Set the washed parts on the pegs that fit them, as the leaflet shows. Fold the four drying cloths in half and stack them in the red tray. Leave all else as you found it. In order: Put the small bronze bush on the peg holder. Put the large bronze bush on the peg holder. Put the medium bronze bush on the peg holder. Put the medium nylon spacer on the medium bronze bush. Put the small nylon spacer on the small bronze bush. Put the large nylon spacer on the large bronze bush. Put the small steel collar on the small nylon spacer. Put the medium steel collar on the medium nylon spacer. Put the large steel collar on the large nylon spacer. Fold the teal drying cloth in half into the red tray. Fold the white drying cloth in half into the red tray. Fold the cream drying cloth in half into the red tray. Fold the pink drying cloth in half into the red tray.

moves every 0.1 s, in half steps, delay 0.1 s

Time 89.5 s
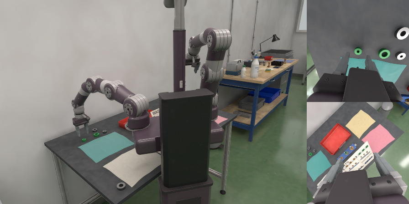C520 R551578584490585552598500519094e570521486 L369678577500600500576500565049e412579542

hold
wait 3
L504496501
hold
hold
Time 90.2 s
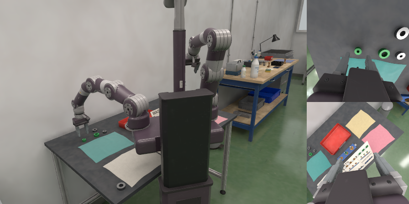C520 R551578584490585552598500519094e570521486 L369678577500600500576500565049e412579542

hold
L502502498
L502508498
L502516498
L502524498
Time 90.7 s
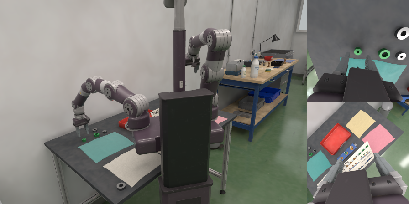C520 R551578584490585552598500519094e570521486 L369679577500600500576500565049e412580542

L502532498
L502536498
L502534498
L502530498
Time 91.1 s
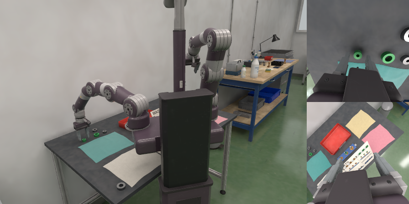C520 R551578584490585552598500519094e570521486 L369686577500600500576500565049e411585542

L502520498
L502512500
hold
hold
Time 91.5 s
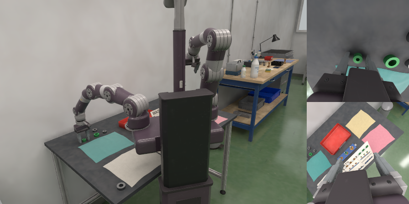C520 R551578584490585552598500519094e570521486 L369691577500600500576500565049e411590543

hold
L502498498500500500495
hold
L502498498500500500495
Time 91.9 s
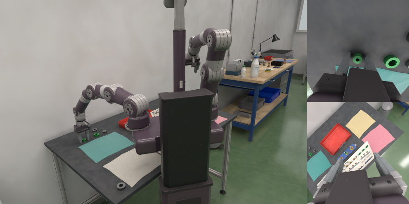C520 R551578584490585552598500519094e570521486 L369691577500600500576500565044e411590543

L502496498
L502496498500500500495
hold
L502498498500500500495
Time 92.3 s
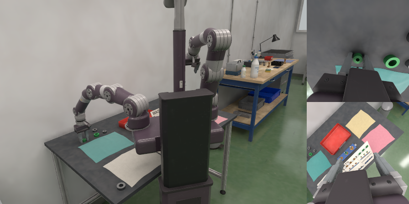C520 R551578584490585552598500519094e570521486 L369691577500600500576500565034e411590543

hold
L502496498500500500495
hold
L502498500500500500495
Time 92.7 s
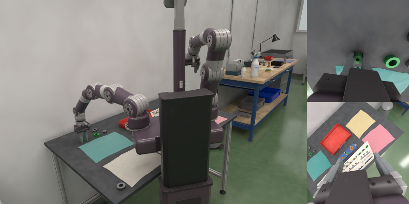C520 R551578584490585552598500519094e570521486 L369691577500600500576500565026e411590543

hold
L502498498500500500495
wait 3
L502488498
L502476498
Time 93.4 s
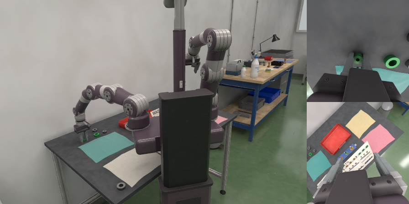C520 R551578584490585552598500519094e570521486 L369691577500600500576500565026e411590543

L507456495
L516440490
L533432483
L550434479500502500500
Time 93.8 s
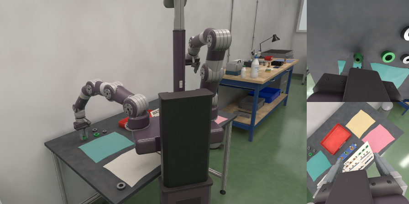C520 R551578584490585552598500519094e570521486 L370683576500600500576500565026e412582542

L569444484500512500500
L580456493498522500500
L587466502498526500500
Re500500502 L590470507498526498500e545444512
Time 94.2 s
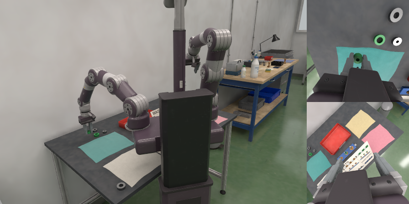C520 R551578584490585552598500519094e570521486 L382672573499600501581501559026e419565541

L592474509498528498500
L592476509500528498500
L590478507500528498500
L592478507500528498500
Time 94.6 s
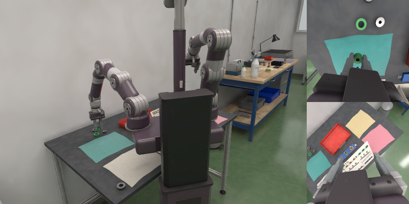C520 R551578584490585552598500519094e570521486 L400667575499600500590501543026e429555543

L592480507500526498500
L592482509500526500500
L592484509498528500500
L593486511498528498500
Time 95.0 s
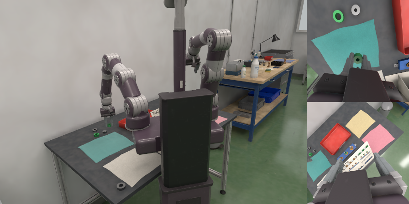C520 R552578584490585552598500519094e570521486 L419663577499600501597501525026e440548544

L593488513500528498500
L590490517500528498500
L590492521500528498500
L590494521500528498500
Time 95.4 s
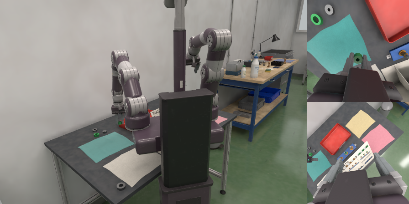C520 R552578584490585552598500519094e570521486 L437661580499600500600501506026e451544546

L590496523500528498500
L590498523500528498500
L590500521500526498500
L592502517500526498500
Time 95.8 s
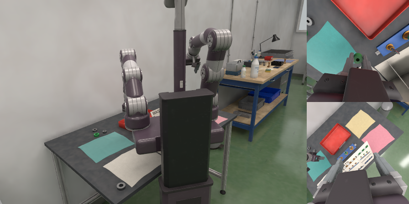C520 R552578584490585552598500519094e570521486 L455660585499600500599501486026e462544549

L593502511500528498500
L592504503500528498500
L592506493500528498500
L589508487500526498500
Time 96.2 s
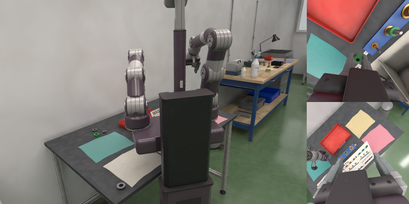C520 R552578584490585552598500519094e570521486 L474661587499600500595501467026e474544551

L577512485502524498500
L563516487500520498500
L538518491
L517518496500504498500
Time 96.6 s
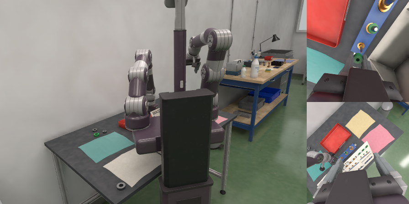C520 R552578584490585552598500519094e570521486 L490663585499600501588501452026e484546551

L502512498
hold
hold
hold
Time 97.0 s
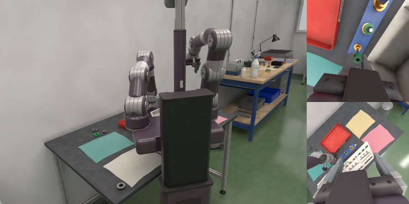C520 R552578584490585552598500519094e570521486 L492666585500600501587500451026e485548552

hold
hold
L498500498
hold
L498500498
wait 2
L498502498
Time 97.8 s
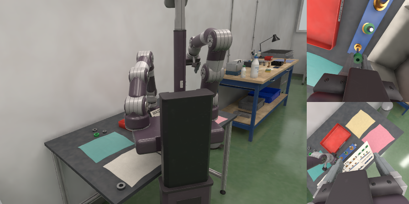C520 R552578584490585552598500519094e570521486 L492666584500600501587500451026e485548552

L498506498500498500500
L498508498
L498508500
L498506498
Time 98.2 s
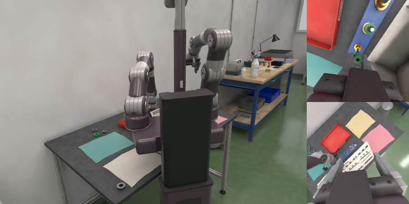C520 R552578584490585552598500519094e570521486 L492668584500600501587500451026e485549553

L498506498
L498506498
L500508498
L500510498
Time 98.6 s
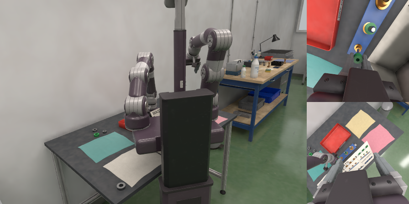C520 R552578584490585552598500519094e570521486 L491669584500600501587500451026e485550553

L500510498
L498510500
L498514500
L498522498
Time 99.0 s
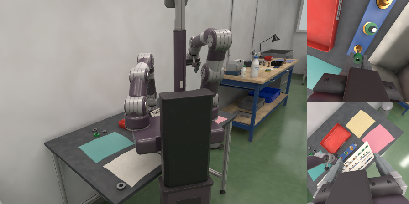C520 R552578584490585552598500519094e570521486 L492672584500600501587500451026e485552555

L500530498
L500530498
L498528498
L498522498
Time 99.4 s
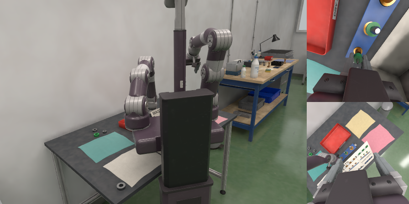C520 R552578584490585552598500519094e570521486 L492678584500600500587500451026e486556557

L500518498
hold
L498502498
hold
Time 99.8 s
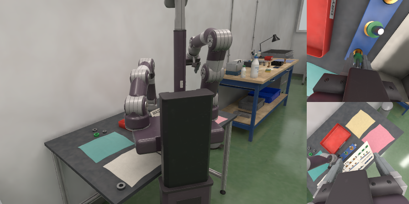C520 R552578584490585552598500519094e570521486 L492681584500600501587500451026e486559559

hold
L498500498500500500528
hold
hold
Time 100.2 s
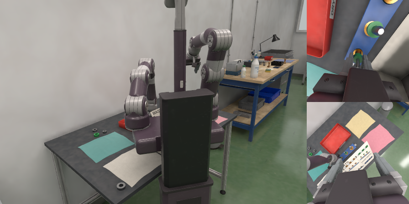C520 R552578584490585552598500519094e570521486 L491681584500600501587500451044e486559559

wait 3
L500496498
L500490498
L500482500
L500466500
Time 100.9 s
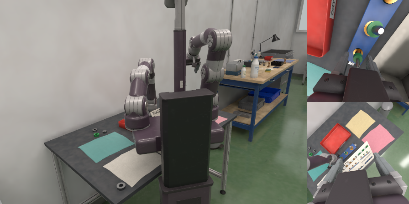C520 R552578584490585552598500519094e570521486 L492680584500600501587500451054e486559559

L500452498
L500446498
L498448498
L498460500
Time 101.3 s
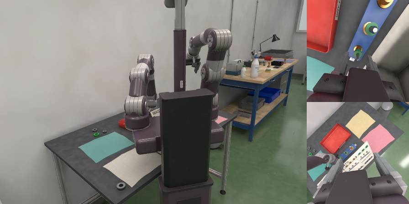C520 R552578584490585552598500519094e570521486 L492672584500600501587500451054e485552555

L500474500
L500488498
hold
hold
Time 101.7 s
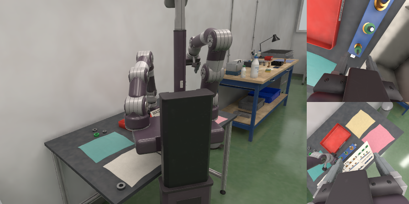C520 R552578584490585552598500519094e570521486 L492666584500600501587500451054e485548552

L490498501500498500500
L478496501500494500500
L459494502500486500500
L441494504500480500500
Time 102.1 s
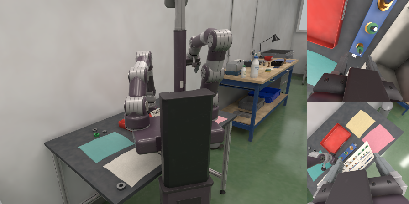C520 R552578584490585552598500519094e570521486 L489666585500600501589500454054e483548552

L424494505500476500500
L414492508500474500500
L410492507500472502500
L408494507500470502500
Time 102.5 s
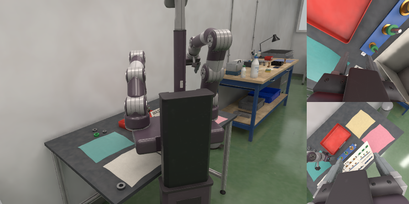C520 R552578584490585552598500519094e570521486 L473664586501600500595499470054e474547552

L410496507500470502500
L410496507500472502500
L410498507500472502500
L410500509502472500500
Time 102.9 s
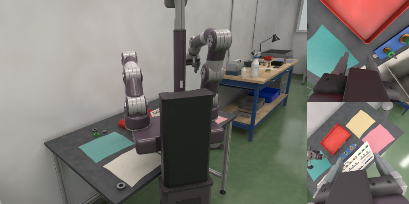C520 R552578584490585552598500519094e570521486 L454664588501600500600499491054e462547552

L410500509502470500500
L410500507500470502500
L410502507500472502500
L410504507500472502500
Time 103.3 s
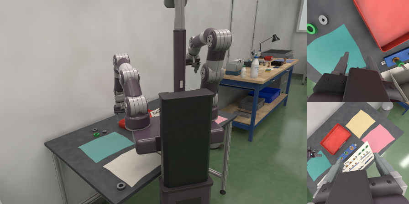C520 R552578584490585552598500519094e570521486 L436664590501600500599499512054e451550552

L410506507500472502500
L410508507500470502500
L410510507502470502500
L410508509502472502500
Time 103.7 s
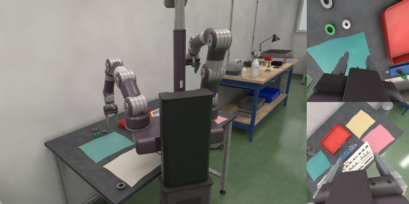C520 R552578584490585552598500519094e570521486 L417666591501600500595499532054e440556552

L412510508500472502500
L412512508500472502500
L414516508500470502500
L420518507502472502500
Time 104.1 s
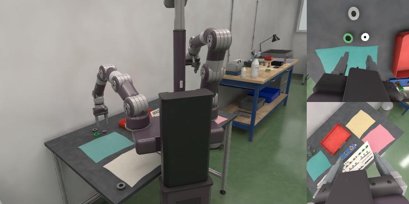C520 R551578584490585552598500519094e570521486 L398668593501600500586499550054e430564551

L439530505502480502500
L461540503502488502500
L482536501
L496524501
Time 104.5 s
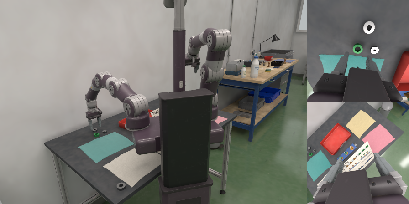C520 R551578584490585552598500519094e570521486 L387675594501600500579499561054e423576551

L502512500
hold
hold
hold
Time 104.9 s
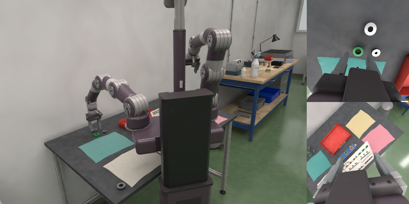C520 R551578584490585552598500519094e570521486 L386678594500600501579499561054e422579552

hold
hold
hold
L504496499
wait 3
L500500498
L500506498
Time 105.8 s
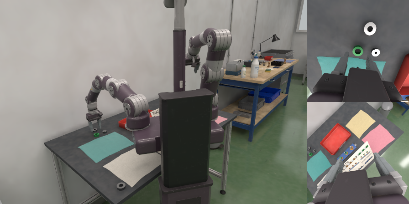C520 R551578584490585552598500519094e570521486 L387678594500600501579499561054e422579552

L502516498
L502526500
L502534500
L500536498
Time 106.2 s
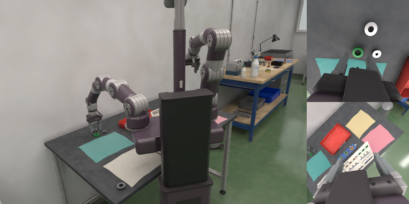C520 R551578584490585552598500519094e570521486 L387681594500600501579499561054e422582552

L502534498
L502528498
L502520498
L502512498
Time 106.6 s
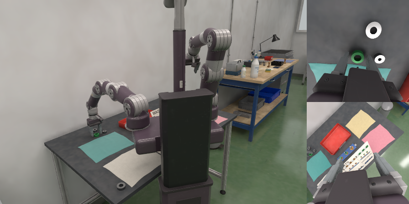C520 R551578584490585552598500519094e570521486 L387689595501600501579499561054e421588553

hold
hold
hold
L500498498500500500495
hold
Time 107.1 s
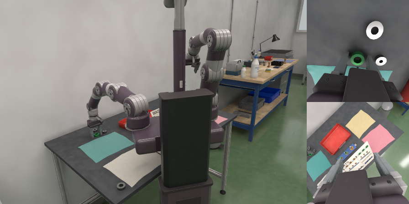C520 R551578584490585552598500519094e570521486 L387691595500600501579499561054e421589553

L502498498500500500495
hold
L502496498500500500495
hold
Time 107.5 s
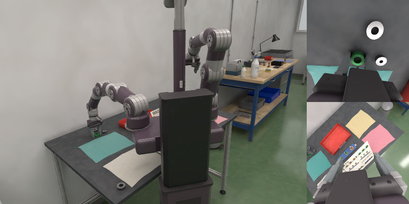C520 R551578584490585552598500519094e570521486 L387691595500600501579499561044e421590553

L500498498500500500495
hold
L502498498500500500495
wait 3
L502488498
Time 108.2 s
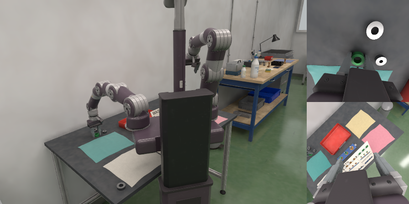C520 R551578584490585552598500519094e570521486 L386690595501600500579499561038e421590553

L503476496
L505456493
L512440488
L527428480
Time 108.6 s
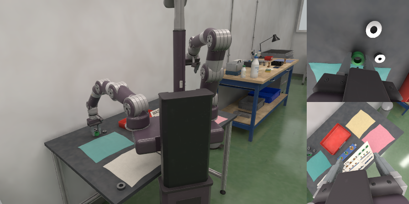C520 R551578584490585552598500519094e570521486 L387686594501600501579499561038e421585553

L544428476
L565438485498510500500
L581454498498520500500
L590466509498524500500
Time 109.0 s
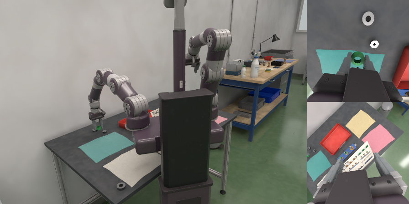C520 R551578584490585552598500519094e570521486 L395673591500600501580499559038e427568551

L591474515498524500500
L593478515498524500500
L592478517500524500500
L592478517500524498500
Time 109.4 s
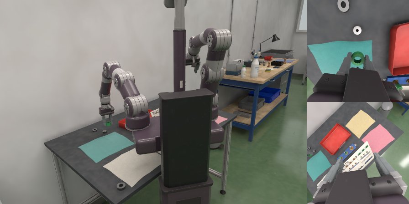C520 R552578584490585552598500519094e570521486 L413667593499600500589501545038e437560552

L592480517500524498500
L592482517500524498500
L592484517500524498500
L595486516500524498500
